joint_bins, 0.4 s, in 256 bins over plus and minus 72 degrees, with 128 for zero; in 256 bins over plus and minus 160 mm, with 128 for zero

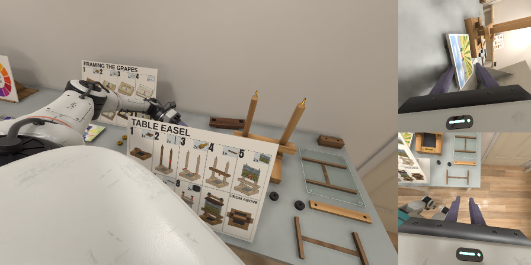R joints 99 69 -59 135 -74 100 -134, 347 -236 324, 32 14 -94, 39 -92 0, 28. L joints 60 67 -102 49 -6 81 -37, 444 407 47, 23 -87 -43, 11 -42 90, 70. Torso joints 362. Base. Head 46 43. Camera 127 59 556, 51 52 -68, 72 -70 0

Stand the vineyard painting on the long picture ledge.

128 128 128 128 128 128 128 55 129 130 128 130 128 127 129 139 128 128 128 128 128 128
